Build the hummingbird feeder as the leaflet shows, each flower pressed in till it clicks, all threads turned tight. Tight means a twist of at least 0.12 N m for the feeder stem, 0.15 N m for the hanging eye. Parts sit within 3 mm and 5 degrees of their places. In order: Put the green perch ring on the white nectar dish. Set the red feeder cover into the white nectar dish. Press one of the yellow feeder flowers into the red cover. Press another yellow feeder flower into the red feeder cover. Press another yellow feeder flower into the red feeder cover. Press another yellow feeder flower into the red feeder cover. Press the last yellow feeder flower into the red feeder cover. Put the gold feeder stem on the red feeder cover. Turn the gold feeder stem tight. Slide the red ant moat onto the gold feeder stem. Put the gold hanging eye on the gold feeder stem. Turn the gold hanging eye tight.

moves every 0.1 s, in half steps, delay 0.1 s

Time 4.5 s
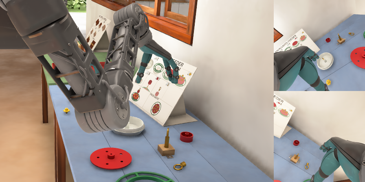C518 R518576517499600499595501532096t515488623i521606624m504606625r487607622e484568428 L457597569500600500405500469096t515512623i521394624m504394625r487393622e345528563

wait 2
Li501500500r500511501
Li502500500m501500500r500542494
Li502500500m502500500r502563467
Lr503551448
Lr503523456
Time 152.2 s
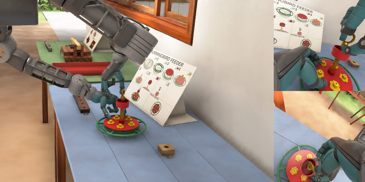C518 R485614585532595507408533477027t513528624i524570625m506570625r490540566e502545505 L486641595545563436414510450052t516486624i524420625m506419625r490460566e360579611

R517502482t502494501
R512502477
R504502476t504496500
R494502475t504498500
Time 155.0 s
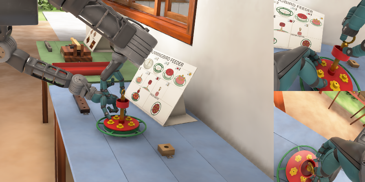C518 R484614585532594508408533477032t513523624i524570625m506570625r490540566e501545504 L486641595544563436414510450052t516486625i524420625m506419625r490460566e360579611

R520502486
R515502482t502498501e509490483
R507502477t503499500
R502502476t504501500
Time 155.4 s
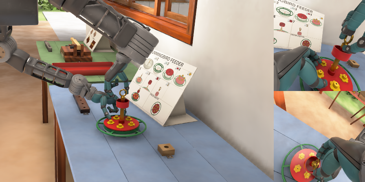C518 R488614584532594508408533477036t513519625i524570625m506570625r490540566e503544503 L486641595545563436414510450052t516487625i524420625m506419625r490460566e360579611

R494502475t504503500
R494500483t504504500
R500496496t503505499
R507484508t502505499 Lt491501498
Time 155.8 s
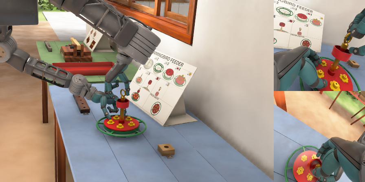C518 R489614580532594508408533477036t515519625i524570625m506570625r490540566e503544499 L486641595544563436414510450052t516487625i524420625m506419625r490460566e360579611

R509468518t501505499
R506464517
R501480509t498500500
Lt491500500
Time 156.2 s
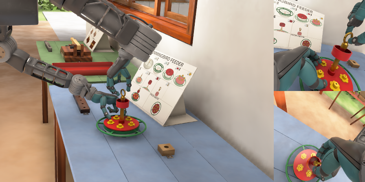C518 R491609582532595507408533477031t517524624i524570625m506570625r490540566e504542501 L486641595545563437414510450053t516488623i524420625m506420625r490460566e360579611

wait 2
Lt490500500
R499500498501500502500t500504500i500496500m500496500
R500500500499500510500 Lt490500500m497504501
R502500499496500516500t500504500i500495500m500496500
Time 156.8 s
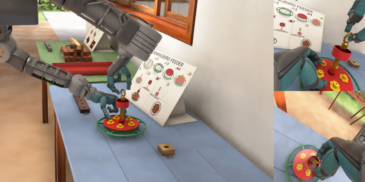C518 R491608583531595508408532477030t515524624i524569625m506570625r490540566e504542502 L486641595545563436414510450052t516487624i524420625m506419625r490460566e360579611

R502502499493500523500t500504500i500495500m500496500
R502504499493500523500i500495500m500496500 Lt490500499
R500504500496500516500t500503500i500495500m500496500
Rt500503500i500495500m500496500
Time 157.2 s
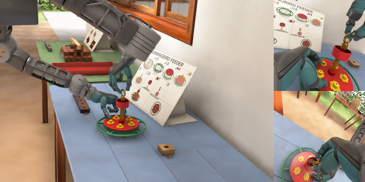C518 R491608583518598504405519476019t515530624i524563625m506564625r490540566e504542504 L486641595545563436414510450052t516487625i524420625m506420625r490460566e360579611

Rt500503500i500495500m500496500
Rt499504500i500495500m500495500
Rt499504500i500495500m500501500
Rt500504500i500495500m500501500
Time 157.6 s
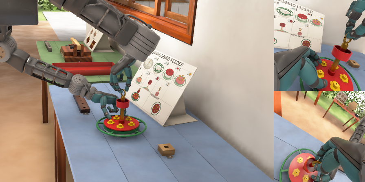C518 R491609583515599504404515476011t516533624i524557625m506561625r490540566e503543504 L486641595545563436414510450052t516487624i524420625m506420625r490460566e360579611

Rt500504500i500495500
Rt500501500i500498500m500499500 Lm497504500
R498502497t501510496i498495497m500493497r500500499
Rt503522490i497489494m499488494r500500497
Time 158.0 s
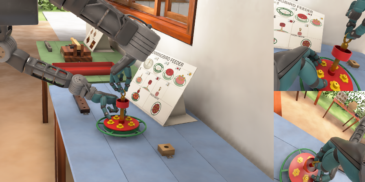C518 R491609583515599504404516476006t515536625i524552626m506562626r490540566e503543504 L486641595545563436414510450052t516487624i524420625m506420625r490460566e360579611

R498502497500510500500t505531484i496485492m499484492 Lt490499499
R497500499500524500500t505530486r500500497
R497498499500550500500t505529486i496485493m500487494r500500497
R497498499500572500500
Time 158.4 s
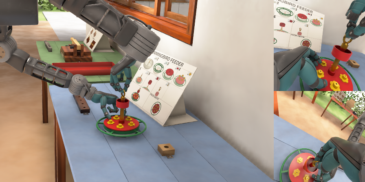C518 R491609583515599503403516480001t514539623i523551625m506558624r490540564e503543503 L486641595545563436414510450052t516487624i524420625m506420625r490460566e360579611

R499498498500586500500r500500497e498508443
R500498500500590500500
R500498500503590501500t507529485r500501497
R500498500503590501500
